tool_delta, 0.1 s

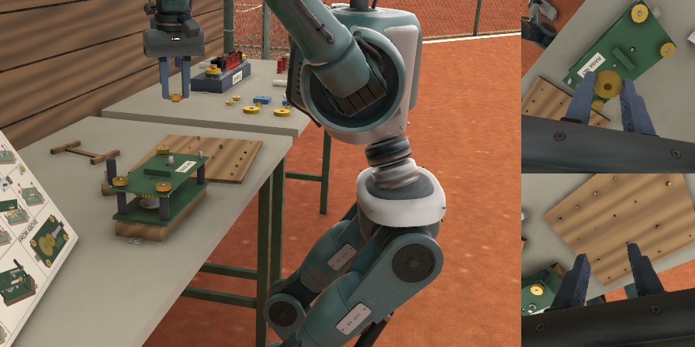R -221 299 1582, 1 100 0, 50 0 87, 42. L -162 281 1191, 1 100 0, -95 1 -30, 28. Base. Camera 559, 1 35 94, 100 -2 0

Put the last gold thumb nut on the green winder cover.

R507504499499501510500 L480486499500500462491 B500500500
